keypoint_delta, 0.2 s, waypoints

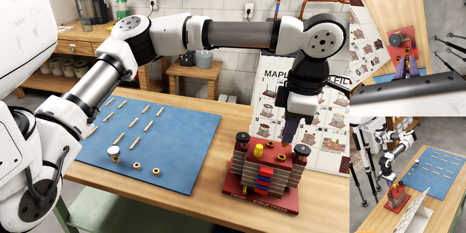R 251 342 408, 0 100 1, -37 1 -93, 11. Base. Camera 567, -2 57 82, 100 3 0

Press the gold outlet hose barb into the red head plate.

R504506499495501493503501512 B500500500
